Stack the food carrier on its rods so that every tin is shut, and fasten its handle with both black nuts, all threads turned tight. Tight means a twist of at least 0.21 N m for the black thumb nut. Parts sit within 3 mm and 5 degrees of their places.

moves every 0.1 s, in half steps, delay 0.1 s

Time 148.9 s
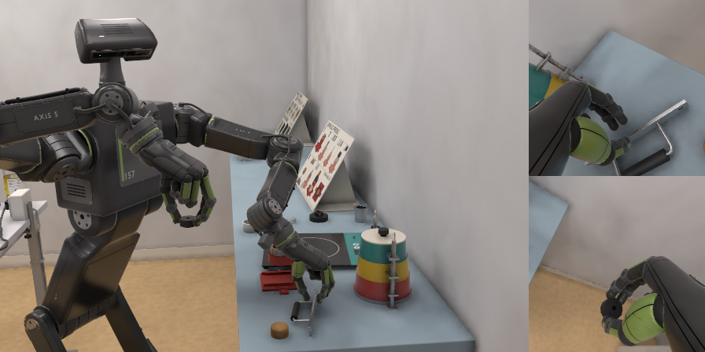C515 R463574480500600500598500480021t515527624i524563626m506564625r489543556l478542551e364537482 L523645549503600500402503518011t515467624i524440625m506440626r490460566l479461558e510580627

L501486503t500496500i500505500m500506500
Lt500496500i500505500m500506500
Rt502520494 Lt500496500i500505500m500505500
Lt500496500i500505500
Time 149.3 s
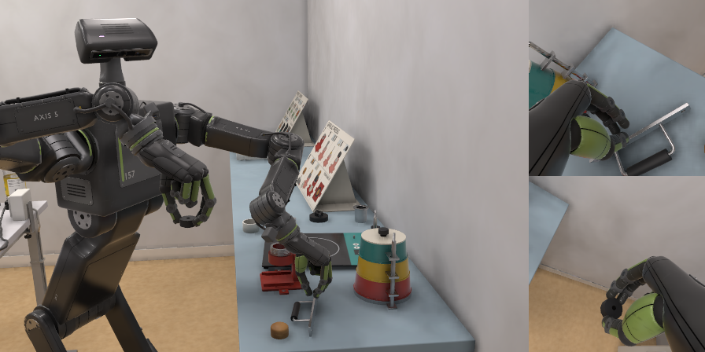C515 R463574480500600500598500480021t515527624i524563626m506564625r489543556l478542551e364537482 L523643549500600500401500515000t515461624i524447626m506448626r490460566l479461560e511578628

Lt500497499i499502499m500503499
Lt501484494i498508497m499508496r500500498l500500498
L498506504t503471486i496514494m498514492r500500497
L496522503497502501500t502478491i497510496m499510494r500500497l501500497
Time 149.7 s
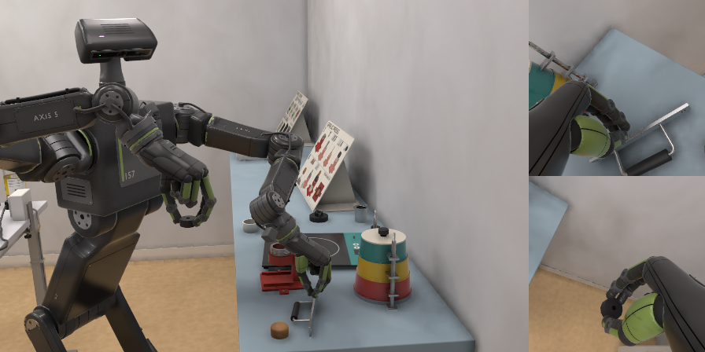C515 R463574480500600500598500480021t515527624i524563626m506564625r489543556l478542551e364537482 L523643549500600500401500515000t515457624i524450625m506451625r490460565l479461559e511578628

L496528503t501489496i498506498m499505497r500500497
L498522504t500499499i499501499m498500499r500500497l501499498
L498516504t500500499i500501500m498499500r500500497l500500498
L498514504t500499499m499500500r500499498l500500498
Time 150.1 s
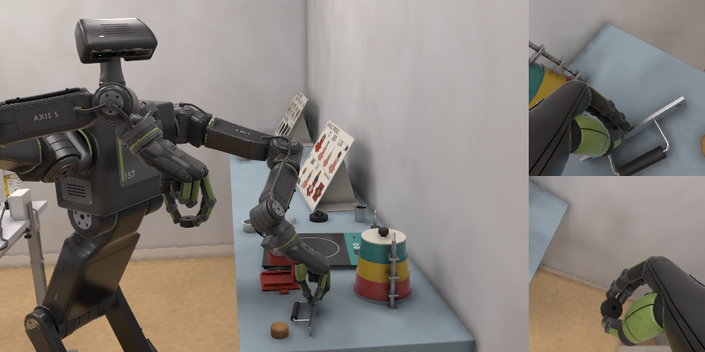C515 R463574480500600500598500480021t515527624i524563626m506564625r489543556l478542551e364537482 L523649549500600499401500516000t516457624i524449625m506450625r490460561l479460556e510581628

L499510502l500500499
L496510503
L499512502503500504500
L504512502504500511500
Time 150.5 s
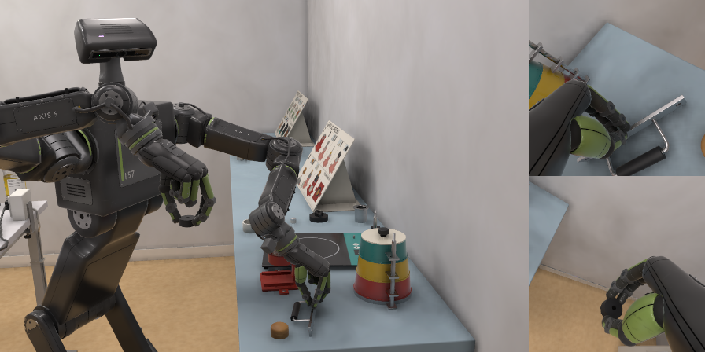C515 R463574480500600500598500480021t515527624i524563626m506564625r489543556l478542551e364537482 L523650549500600499401500516000t515458623i524450625m505451624r490459560l479460554e510582628

L505512503502502514500r500499501
L507510504504502515500
L507512504504500515500l500500501
L508512502504500515500
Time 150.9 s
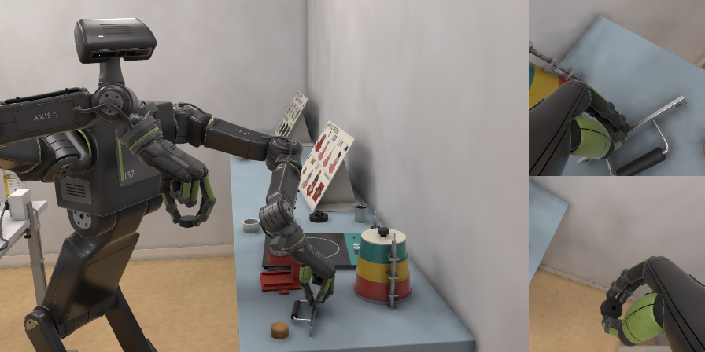C515 R463574480500600500598500480021t515527624i524563626m506564625r489543556l478542551e364537482 L525650549491600501402491517000t515459624i523452625m505452624r490458561l479460554e510581628

L509512504504500515500t501490497i500501499m500501500
L509512504504500515500t503476489i498508496m500507496
L509510504502500514500t503472487i496512494m499510495r500500498l500500499
L510512503502500514500t503474488i496510495m499509496l500499498
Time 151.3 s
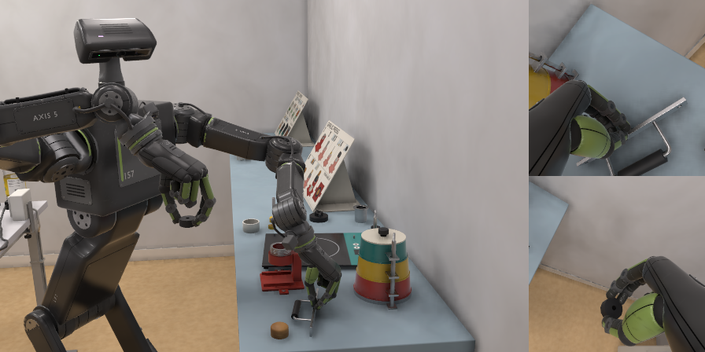C515 R463574480500600500598500480021t515527624i524563626m506564625r489543556l478542551e364537482 L526650548478598503404478516000t515458623i524451625m506455622r490458560l478460555e510581627

L510514503502500514500t503474488i496511495m499509496
L507516504504500513500t503472487i497513494r499500499
L504516504504500513500t503471486m498508495
Rt503520494 L502516505504500515500i498515493m499509495r500499499
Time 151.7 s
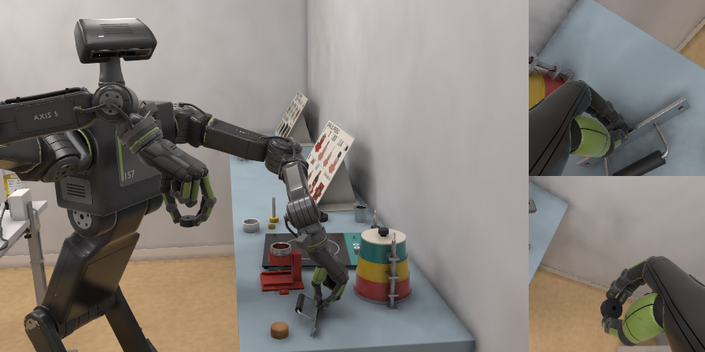C515 R463574480500600500598500480021t515527624i524563626m506564625r489543556l478542551e364537482 L528651548470595505406469516000t515457624i520449625m506456622r490458559l478459553e509581626

L502518505502500514500t504471485i500517492m499510494l501500499
L501518507504500515500t504470484r500499499
L512502504501500512500t501485493i495509496m500502498
L525486499500500504500t502487494i496510496m500499500
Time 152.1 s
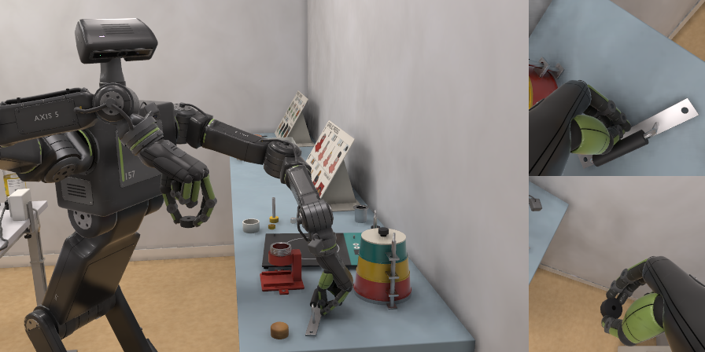C515 R463574480500600500598500480021t515527624i524563626m506564625r489543556l478542551e364537482 L530653548459591507410458515000t515450621i524449625m505461620r490457558l479459552e508583623

L529472496498500495500t502484492i496512495r500501500l500500501
L524460496497500483500t503482490i495514493m500501499
L513452500495500475500t503480489i495515493m500502499
L504448502495500470500t504476486i495518491m500504497l500500499
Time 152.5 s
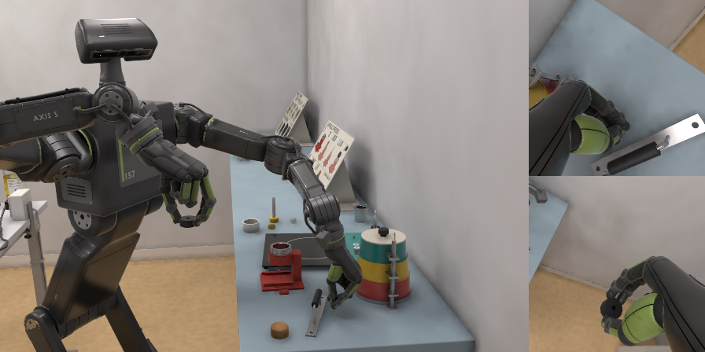C515 R463574480500600500598500480021t515527624i524563626m506564625r489543556l478542551e364537482 L535646547468595505407468516000t514449621i521447626m505460619r490458558l478459553e510579624

L500446504495500470500t504481489i499517493m500501500l501500500
L497446501495500470500t502500497i501501498m500489504r500500502l501501502
L497448501495500470500t499525503i500482502m500479505r500501507l501502504
L497452501496500471500t498529505i501476503m500475506l500501505
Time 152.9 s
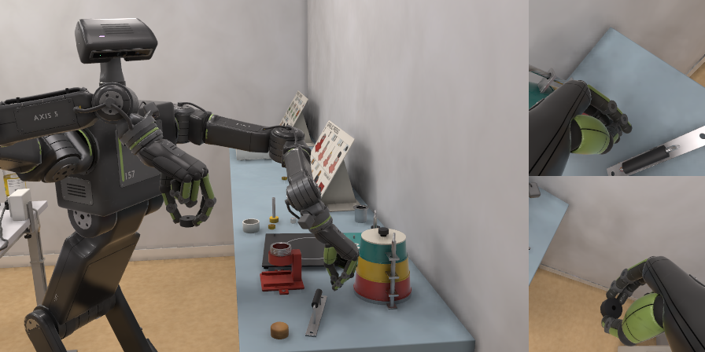C515 R463574480500600500598500480021t515527624i524563626m506564625r489543556l478542551e364537482 L536636547488599501402488516000t516445618i525452624m505457619r490459559l479460554e512574627

L498466504496500480500t497533506
L499482502i500488501m500482504r500500502l500500503
Lt499509501i498496500
L499498502500500500500t501503501m501496500
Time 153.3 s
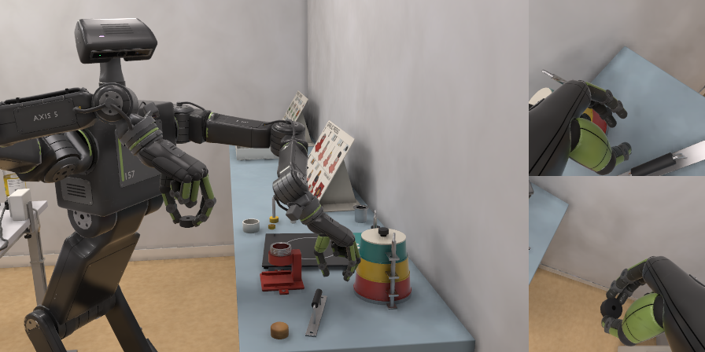C515 R463574480500600500598500480021t515527624i524563626m506564625r489543556l478542551e364537482 L536631547500600499401500516032t514477623i526429626m505431626r490459565l479461559e513570629

hold
L498498504t501499501i499501499
L491498504499502497500
L481498506500504491500
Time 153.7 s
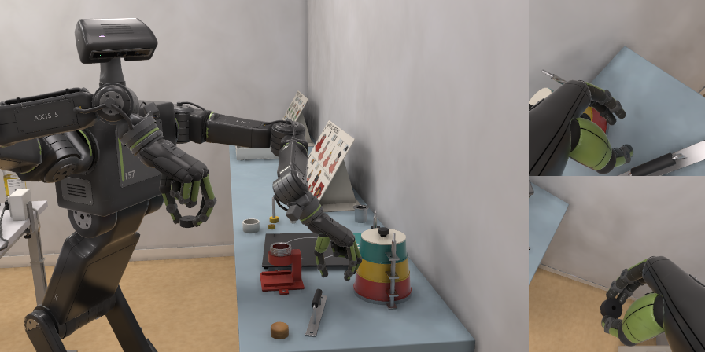C515 R463574480500600500598500480021t515527624i524563626m506564625r489543556l478542551e364537482 L536631547500600499401500517034t514479624i524429626m506429626r490459566l479461559e513570628

L470500507497504487500
L461500507495506484500
L461500507496506482500
L465500507496506485500
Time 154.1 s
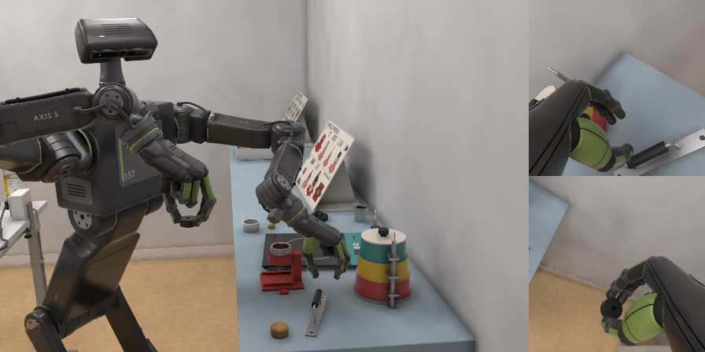C515 R463574480500600500598500480021t515527624i524563626m506564625r489543556l478542551e364537482 L530631548511599497403511520034t515478625i524429625m506429626r490459566l479461559e513570630

L475500505498504490500
hold
hold
L499498502
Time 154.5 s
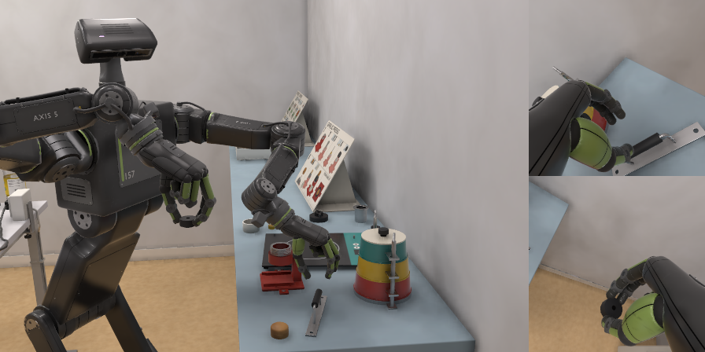C515 R463574480500600500598500480021t515527624i524563626m506564625r489543556l478542551e364537482 L526632549517599496404517522034t515478625i524429625m506429626r490459566l479461559e513571629

hold
hold
L496518504
L493540505500502500500
L493550505
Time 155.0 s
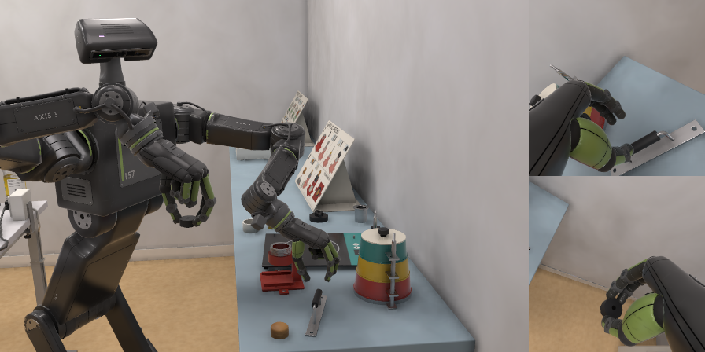C515 R463574480500600500598500480021t515527624i524563626m506564625r489543556l478542551e364537482 L525635549516599496404517523034t515478625i524429625m506429626r490459566l479461559e512572629

L493548505
L494542504
L498534504t500494500i500505500m500505500
L501520503
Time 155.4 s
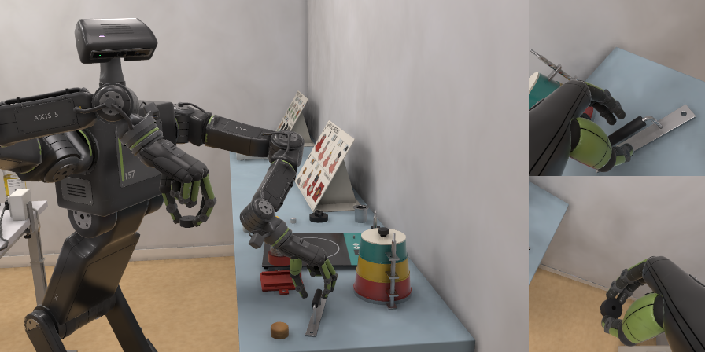C515 R463574480500600500598500480021t515527624i524563626m506564625r489543556l478542551e364537482 L525646549517599496404517523031t515477625i524430625m506430626r490459566l479461559e511579628

Lt500495500i500505500m500505500
L498500504t501495499m500502499
Lt500496500i500505500m500505500
Lt500496500i500505500m500505500
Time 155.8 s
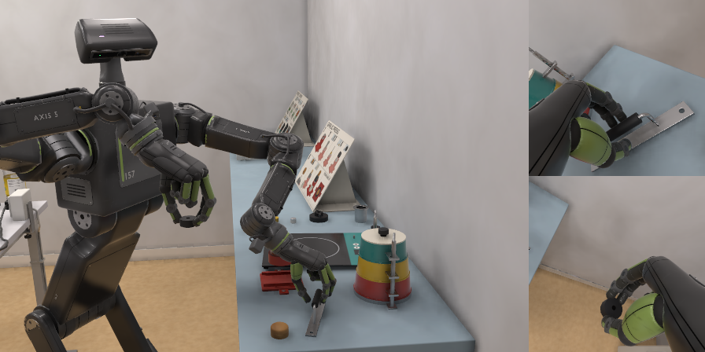C515 R463574480500600500598500480021t515527624i524563626m506564625r489543556l478542551e364537482 L525647549517599496404517523020t515470624i524435626m506435625r490459566l479461559e511579628

Lt500497500i500501500
Lt500496500m500505500
Lt500495500m500501500
Lt500499499i500502499m500501499
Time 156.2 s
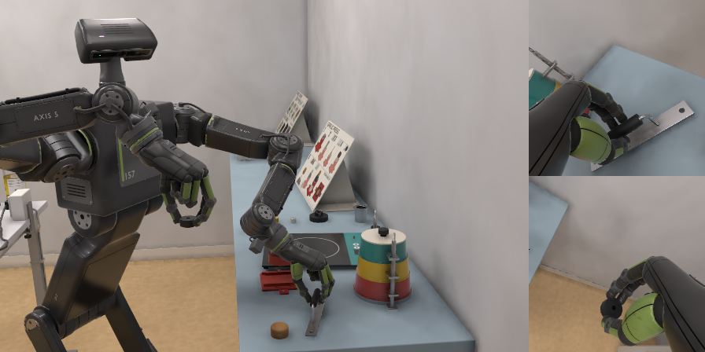C515 R463574480500600500598500480021t515527624i524563626m506564625r489543556l478542551e364537482 L525647549517599496404517523014t515467625i524437626m506439626r490459566l479461559e511579628

Lt500495498i499505499m500504498l500500499
Lt501491497i499507499m500507497r500500497l500500497
Lt501488496i499506499m500508497l501500497
Lr500500497
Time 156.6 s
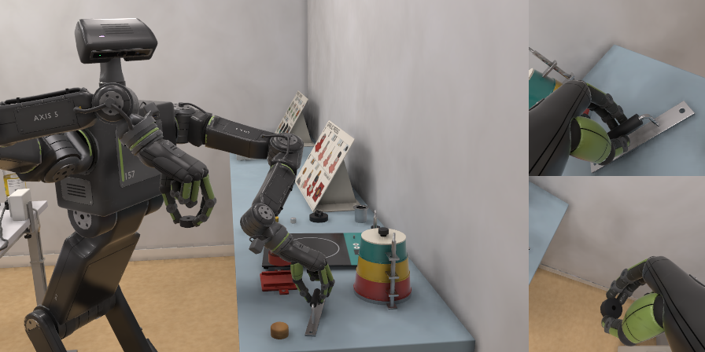C515 R463574480500600500598500480021t515527624i524563626m506564625r489543556l478542551e364537482 L525647549517599496404517523011t515466624i523439625m506440625r490459564l479461558e511579628

Lt501487496i499505498r500500497l501499498
Ll500500498
Lr500500497l500500498
L499494502r500500497l500500498
L501482503
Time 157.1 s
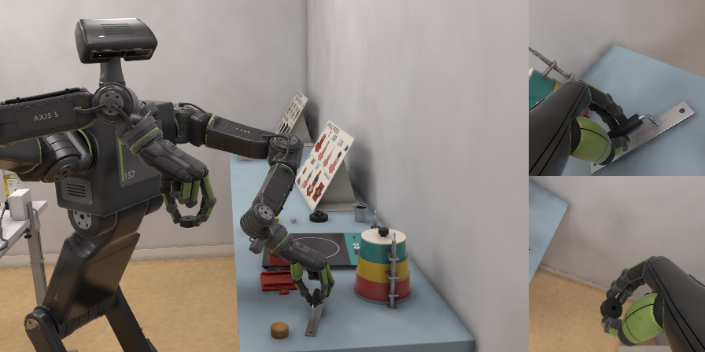C515 R463574480500600500598500480021t515527624i524563626m506564625r489543556l478542551e364537482 L525647549517599496404517523011t515466624i523439625m506440625r490460560l479460555e511579628

L501468503t501488496r500499498l500499498
L501454503
L501444503
L512426508500496500500r499499499l500499499
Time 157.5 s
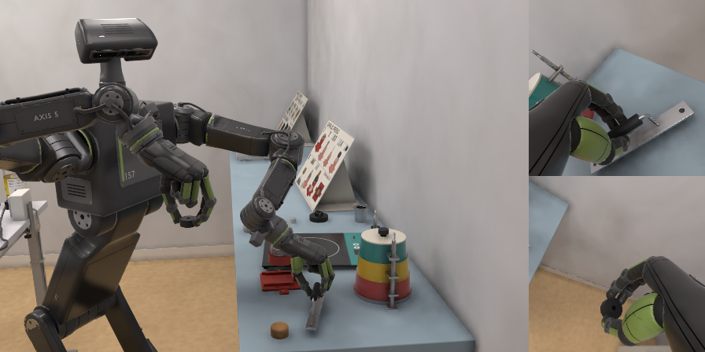C515 R463574480500600500598500480021t515527624i524563626m506564625r489543556l478542551e364537482 L525642549517599496404517523011t515466624i523439625m506440625r490459558l479460552e512576629

L520412514500492500500
L526402520501490498500
L530402521501492498500r500499499
L531400522500490500500
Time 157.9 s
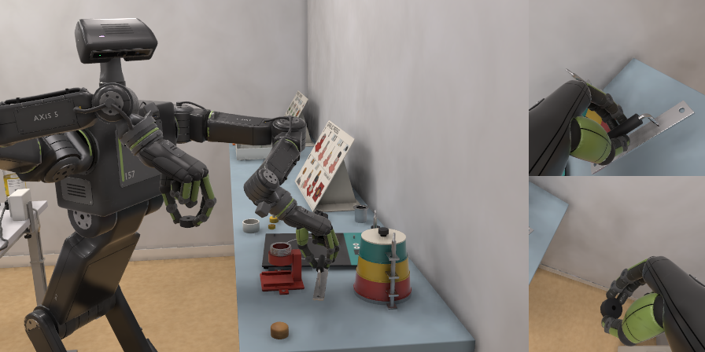C515 R463574480500600500598500480021t515527624i524563626m506564625r489543556l478542551e364537482 L529624551517598497403518519011t515466624i523439625m506440625r490458557l478459551e514566632

L532400521500490500500
Rt502520494m500493498 L535404524500490500500
L540410527500490500500
L555428537500488500500
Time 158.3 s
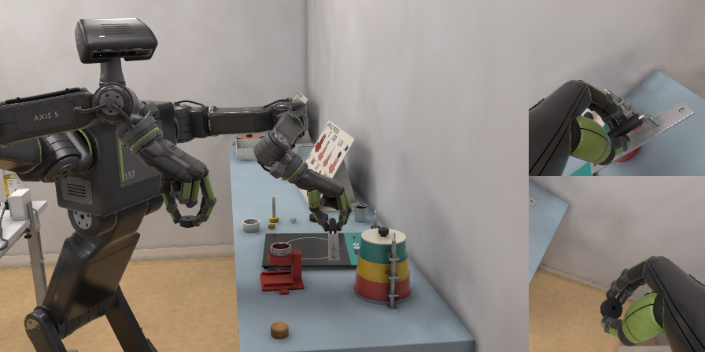C515 R463574480500600500598500480021t515527624i524563626m506564626r489543556l478542551e364537482 L536603556517598498402518512011t515466624i523439625m506440625r490457556l478459551e515555637

L572448547500488500500
L584470555501488498500
L584490555501490498500
L585498558501490498500
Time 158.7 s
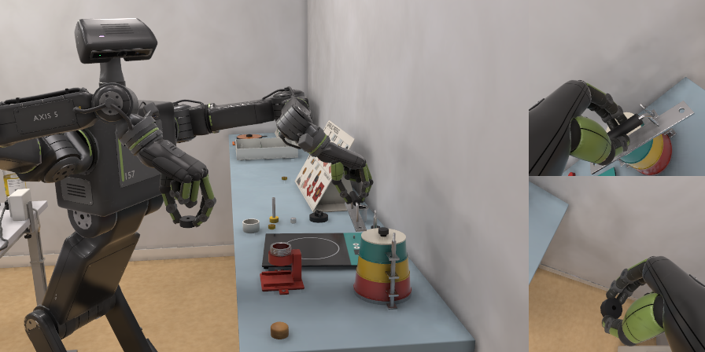C515 R463574480500600500598500480021t515528624i524563626m506565626r489543556l478542551e364537482 L553591566518598500402518502011t515466624i523439625m506440625r490457556l478459551e515550646

Rt503519494 L583500557500490500500
L570502548500492500500
Ri498489496 L550506534501494498500
L526504520
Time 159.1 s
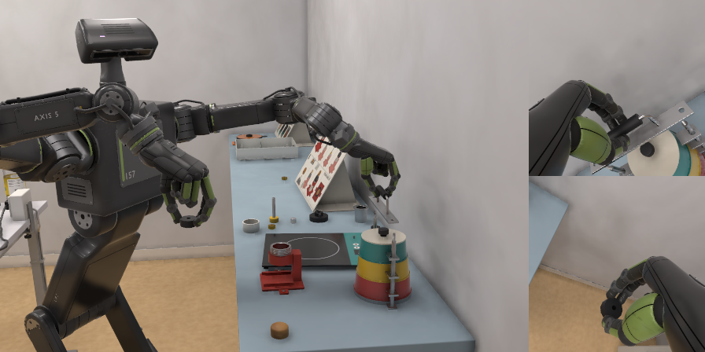C515 R463574480500600500598500480021t515528624i524563626m506565626r489543556l478542551e364537482 L568592576517599501402517496011t515466624i523439625m506440625r490457556l478459551e515551650

hold
hold
Rt502520494i498488496m500491497 L497496501
L497498501499500502500
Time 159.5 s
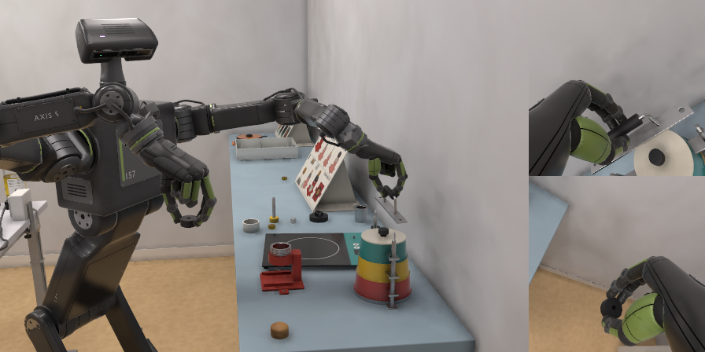C515 R463574480500600500598500480021t515528624i524563626m506565626r489543556l478542551e364537482 L572593578518598501402518495011t515466624i523439625m506440625r490457556l478459551e515552651

L490508497497500505500
L484518496496502509500
L483524498496502507500
L490520502498500504500
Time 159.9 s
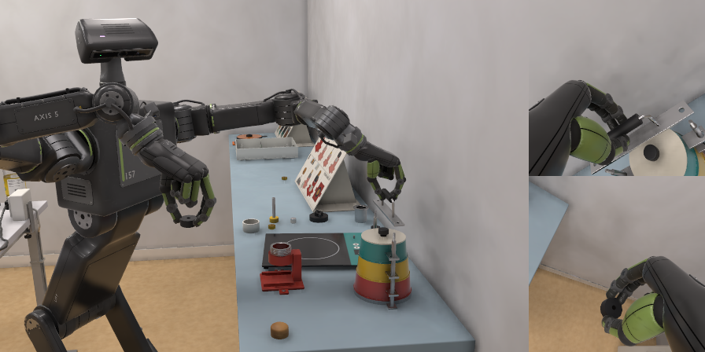C515 R463574480500600500598500480021t515528624i524563626m506565626r489543556l478542551e364537482 L570595577514599500401514495011t515466624i523439625m506440625r490457556l478459551e515553651

L496510503499500502500
hold
hold
hold
